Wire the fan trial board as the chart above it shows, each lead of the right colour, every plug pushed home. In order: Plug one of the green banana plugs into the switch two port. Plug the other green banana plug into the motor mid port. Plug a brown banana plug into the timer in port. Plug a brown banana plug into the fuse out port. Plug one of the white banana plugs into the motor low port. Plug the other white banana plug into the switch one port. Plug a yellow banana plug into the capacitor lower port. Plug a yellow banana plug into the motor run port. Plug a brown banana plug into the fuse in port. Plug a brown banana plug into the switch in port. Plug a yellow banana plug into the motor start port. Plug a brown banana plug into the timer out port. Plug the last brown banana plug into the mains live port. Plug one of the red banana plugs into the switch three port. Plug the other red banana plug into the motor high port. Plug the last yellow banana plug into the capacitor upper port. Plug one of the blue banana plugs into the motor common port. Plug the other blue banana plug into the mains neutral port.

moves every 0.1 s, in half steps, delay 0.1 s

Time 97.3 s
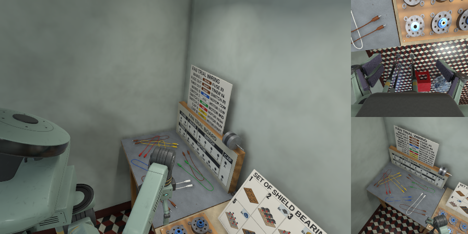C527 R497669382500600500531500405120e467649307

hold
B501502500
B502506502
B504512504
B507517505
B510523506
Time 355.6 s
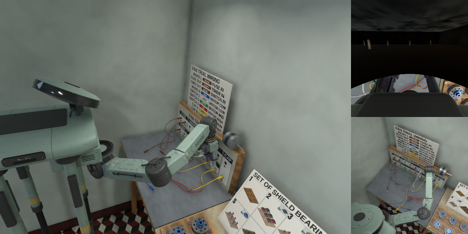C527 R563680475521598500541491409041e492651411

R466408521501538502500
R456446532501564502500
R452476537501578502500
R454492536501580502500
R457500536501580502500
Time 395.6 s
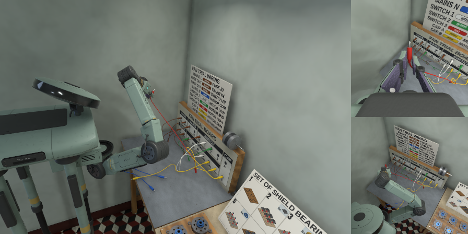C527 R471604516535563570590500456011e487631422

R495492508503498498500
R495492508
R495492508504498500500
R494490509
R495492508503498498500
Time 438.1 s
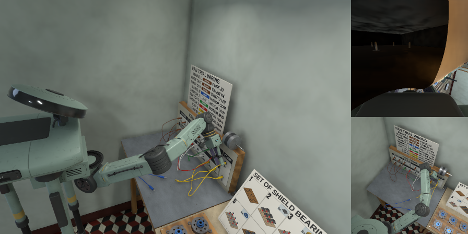C527 R571672460541580457534442426019e491638416

hold
hold
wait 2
R488490503501502502515
R474478507504504502500
R449466508513510506500
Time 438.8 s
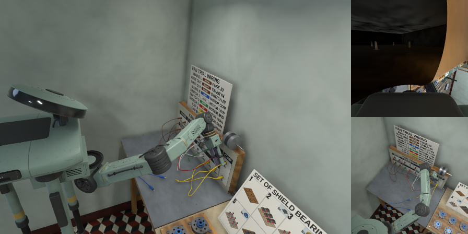C527 R570672460541581457534443425026e490638417

R426464506526518512500
R411482494541528517500
R402506483552538519500
R394522477550548516500
R388530475540552511500
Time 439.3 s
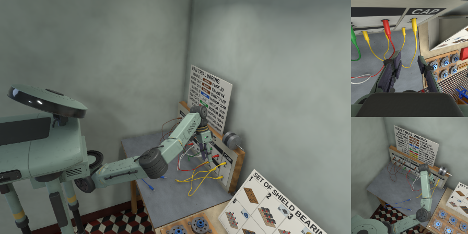C527 R551666460525594475522469407041e486636404

R383532479525554506500
R385532478515554505500
R383534479508554505500
R383534479505554504500
R384532480505554504500
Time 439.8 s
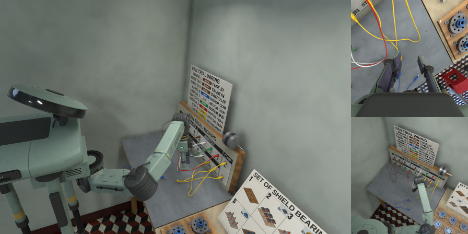C527 R520675454514598488476491403041e477639382

R384532480506554506500
R384536480508552502500e455502450
R394538481509548499500e471528450
R417548484509538499500e481538458
R446554489507526500500
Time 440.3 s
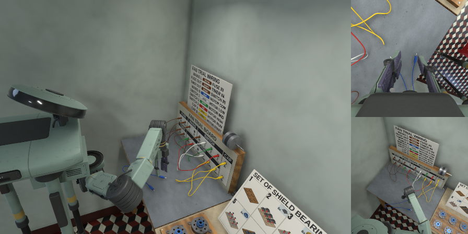C527 R488685449509599489432498426041e465641367

R471548495
R487532498501504502500
R496518500
hold
hold
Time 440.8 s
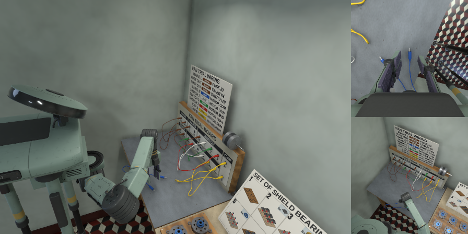C527 R483694447508599491426500432041e464644364

hold
R493506507
R483516515
R479532520500498500500
R479546520
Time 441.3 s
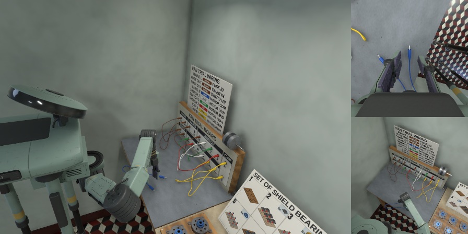C527 R480697450508599491427500432041e466644366

R485556514
R494556506
R500546500
R500528500
R498516501
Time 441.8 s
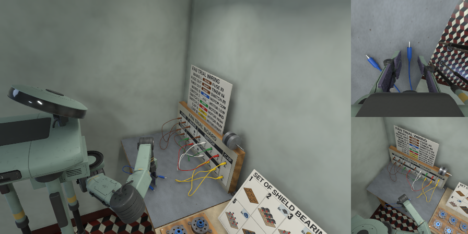C527 R478709452508599490427499432041e469647367

R500508500
hold
hold
R500502500500500500460
hold
hold
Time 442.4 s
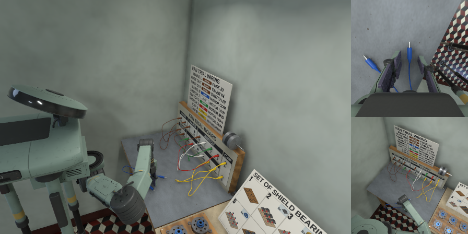C527 R478711452508599491427500432040e469648367

hold
hold
R499500498
hold
hold
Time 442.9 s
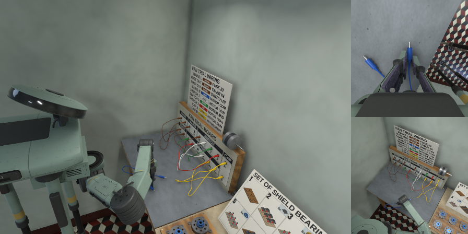C527 R478711452508599491427500432011e469648367

hold
hold
R500484500500498500500
R500464504
R505438516498492501500
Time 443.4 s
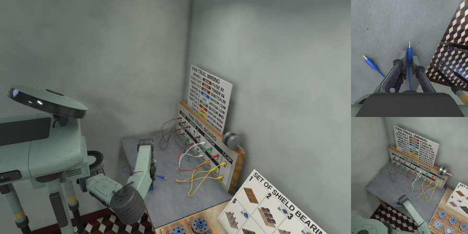C527 R478709452508599491427500431011e469647367

R515424531497486502500
R531428554494476506500
R548440576493468507500
R556450590493462504500
R558456593496460500500
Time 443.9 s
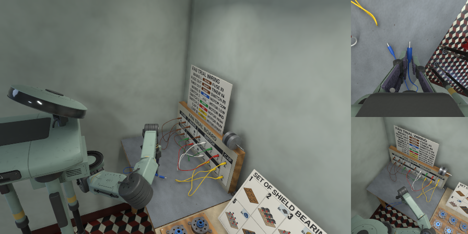C527 R484693463506599489440495420011e476641380

R559460595497460499500
R558462593497460499500
R559464595499458498500e529490595
R559464595501458497500
R558464593499460498500
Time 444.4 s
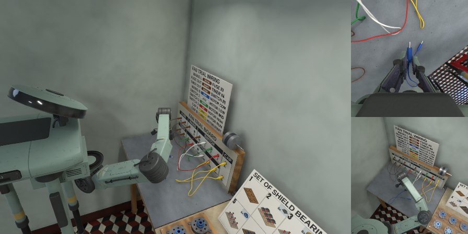C527 R500681488509599488473490404011e488638406

R558464593496460498500
R559464595491460496500
R558464593485460495500
R559464598477458493500
R557470596468460490500e451484663
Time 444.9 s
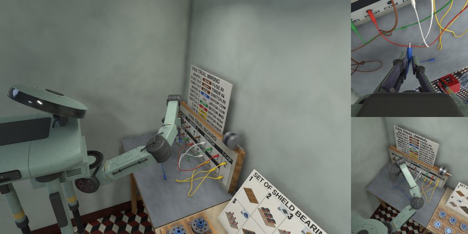C527 R515671513513598485509484402011e490637437

R557480587463462486500e430482664
R558488577460464480500e416500661
R554514544468472482500e447516604
R545556500483484487500
R541588463
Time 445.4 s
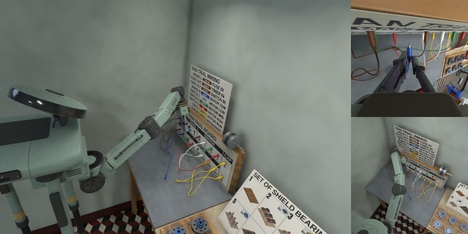C527 R530670533531587461536451420011e476637475

R533600447
R521592451
R514578458
R510558468
R507540477
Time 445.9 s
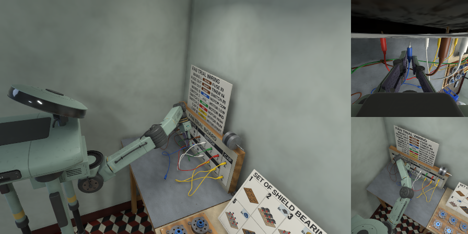C527 R536691522534586461536450421011e486640461

R503522486
R503510493
hold
hold
hold
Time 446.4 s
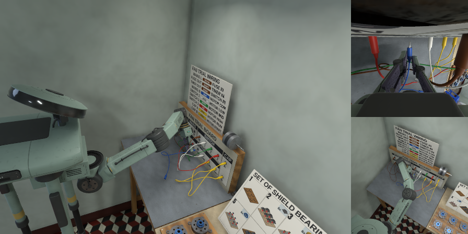C527 R538697519533586461536450421011e488641457

R501500502
R504500502498500501500
R508500505
R510500505
R510498505
R510498505
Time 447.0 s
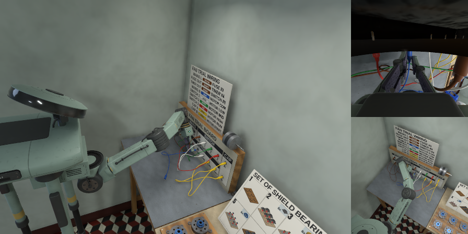C527 R540697520532586460536450421011e487643460

R509500504
R511502503502500499500
R511500503502498496500
R512500504503496493500
R512500504504496491500
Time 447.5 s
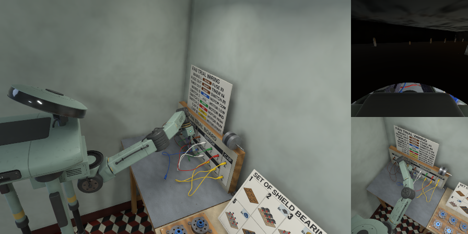C527 R542697521534586461537450421011e487643460

R514500503
R518500506
R518500506
R515500505
hold
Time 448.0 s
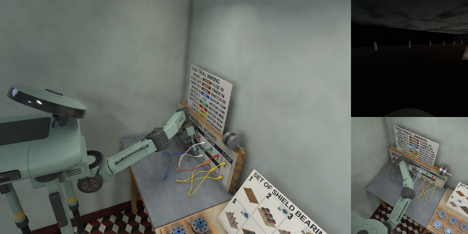C527 R543697521535585462536450421011e487644461

hold
R510500501
R506500499
R503500498
R501500497
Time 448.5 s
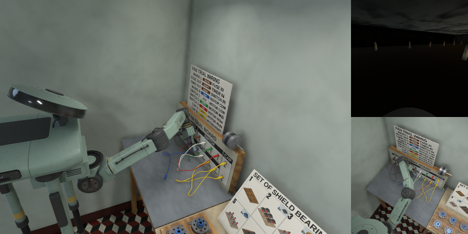C527 R543697521536585463536450421011e488643460

R501500497501500497500
hold
hold
R502500499500500500515
hold
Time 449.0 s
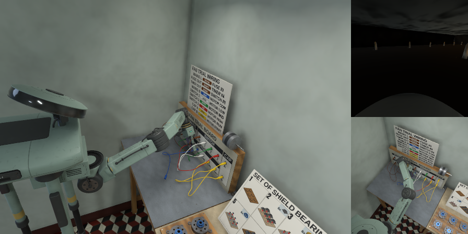C527 R543697521537585463537450421011e488643459

hold
hold
hold
hold
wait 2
R495484508500500500515
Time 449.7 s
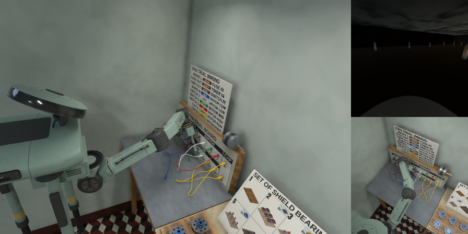C527 R543697521537585463536450421026e488643459

R489466516
R480440529
R475418539
R470404547
R466398547502504499500
